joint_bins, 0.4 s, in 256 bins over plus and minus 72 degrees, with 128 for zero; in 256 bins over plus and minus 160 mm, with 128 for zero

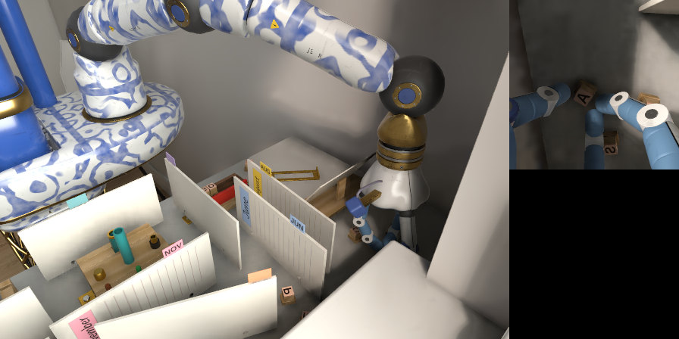R joints 81 68 16 44 -21 66 -127, 203 -640 36, -6 -8 -99, 51 85 -10, 20, tips 0 -33 147, 9 5 147, -8 5 147. Torso joints 474. Base. Camera -192 -813 470, 51 63 -59, 76 -65 -5

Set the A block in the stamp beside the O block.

128 130 128 127 128 126 128 35 128 128 128 128 128 128 128 128 128 128 128 128 128
